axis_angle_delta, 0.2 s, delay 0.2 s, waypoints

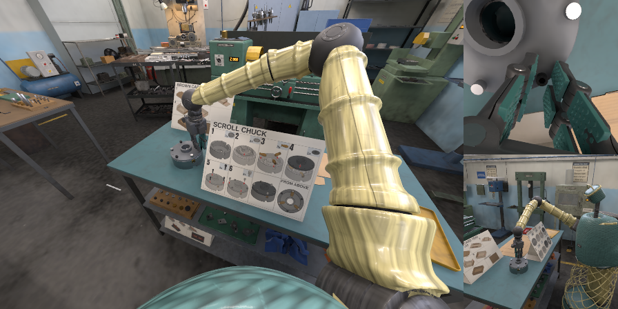R 774 -96 87, 1 1 -100, 34 -94 0, 19. Base. Head -20 40. Camera 130 -30 555, 72 -27 -64, -35 -94 0

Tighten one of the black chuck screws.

position: 0.1 0.0 0.1; rotation: 0.04 0.08 -1.00 5.8; gripper: 0.7
base: 0.0 0.0 0.0
